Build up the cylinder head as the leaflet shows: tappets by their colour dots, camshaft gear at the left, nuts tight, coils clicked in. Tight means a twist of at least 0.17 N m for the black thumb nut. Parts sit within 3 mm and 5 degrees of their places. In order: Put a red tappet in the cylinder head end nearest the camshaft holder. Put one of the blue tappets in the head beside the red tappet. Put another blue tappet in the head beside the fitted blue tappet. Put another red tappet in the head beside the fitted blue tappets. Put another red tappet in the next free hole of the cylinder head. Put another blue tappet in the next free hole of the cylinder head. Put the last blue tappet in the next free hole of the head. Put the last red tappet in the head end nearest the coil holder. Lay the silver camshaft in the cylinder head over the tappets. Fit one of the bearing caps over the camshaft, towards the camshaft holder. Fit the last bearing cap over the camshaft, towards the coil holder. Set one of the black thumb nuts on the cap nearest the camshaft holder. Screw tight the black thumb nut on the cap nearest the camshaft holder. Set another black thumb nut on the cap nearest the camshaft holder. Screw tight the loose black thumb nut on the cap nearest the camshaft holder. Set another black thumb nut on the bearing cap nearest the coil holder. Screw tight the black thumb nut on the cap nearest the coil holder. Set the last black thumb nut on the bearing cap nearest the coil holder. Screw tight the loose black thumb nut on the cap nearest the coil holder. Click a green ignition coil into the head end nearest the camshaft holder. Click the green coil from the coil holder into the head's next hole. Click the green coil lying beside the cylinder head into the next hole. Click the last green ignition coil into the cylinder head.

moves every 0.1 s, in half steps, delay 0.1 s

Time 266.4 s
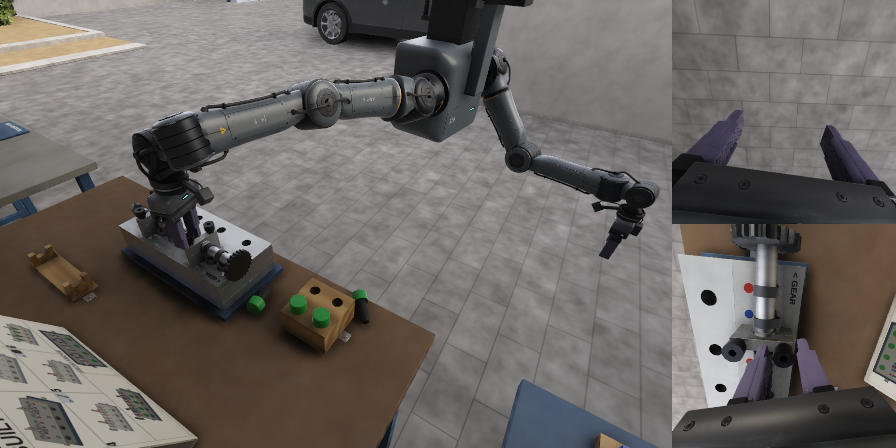C538 R421627397500600500466500406031e487567437 L729698473500600500568500574094e669648541

hold
hold
hold
R500500500500456500500
R500500500500410500500
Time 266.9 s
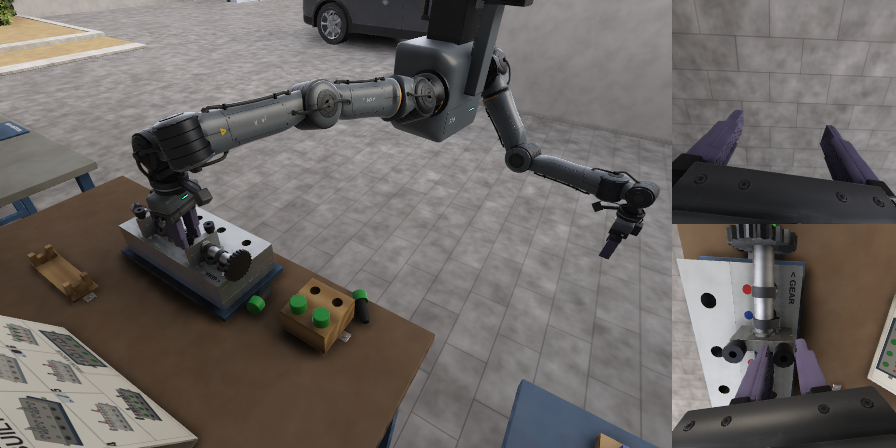C538 R420627397500600500465500406030e487567437 L729698473500600500568500574094e669648541

R500500500500394500500e492456527
R500500500500394500500
R500500500500394500500
R500500500500396500500
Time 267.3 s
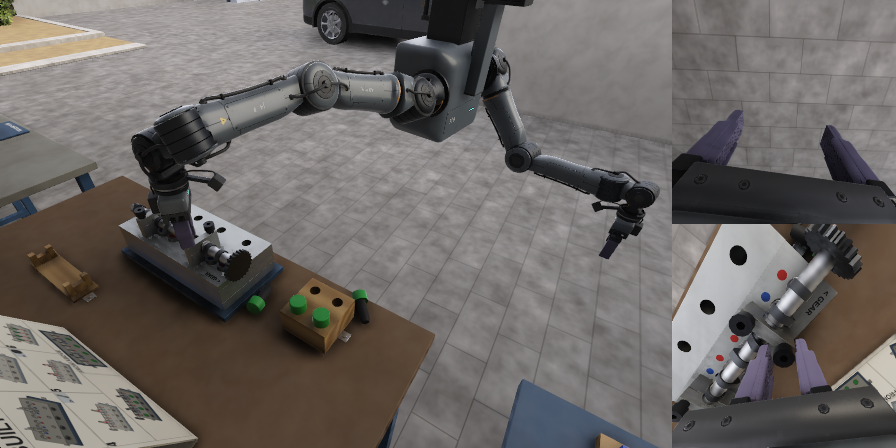C538 R420627397500600500538500407030e486559442 L729698473500600500568500574094e669648541

R500500500500396500500 L500500500
R500500500500394500500
R500498500500394500500
R500498500500396500500
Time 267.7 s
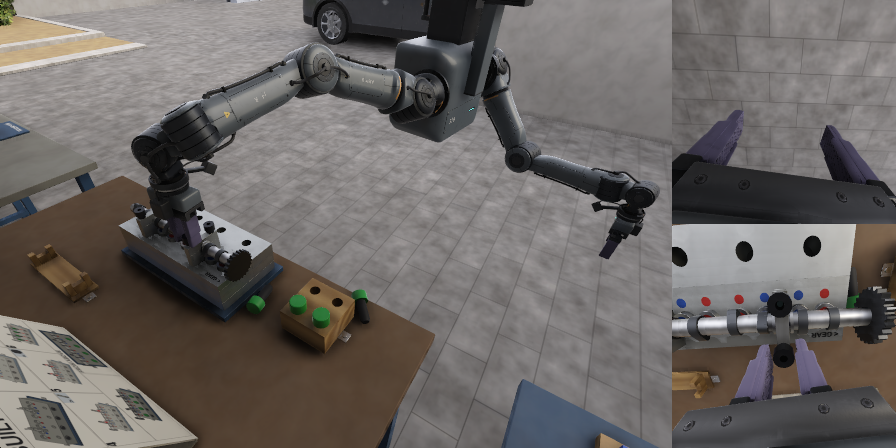C538 R421627397500600501593500464030e486551446 L729698473500600500568500574094e669648541

R500500500500396500500
R500500500500394500500
R501500498500394500500
R500500500500396500500
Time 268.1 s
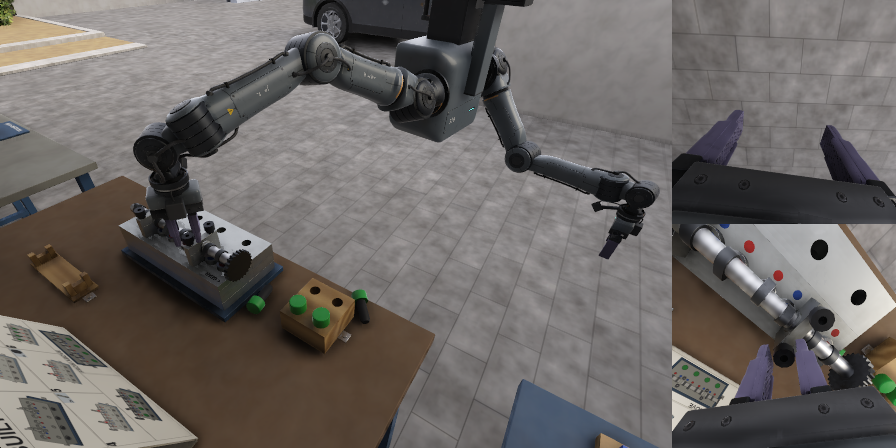C538 R421627397500600501590500543030e487546447 L729698473500600500568500574094e669648541

R500500500498396499500
R500500500498394499500
R500498500500396500500
R500500500500396500500
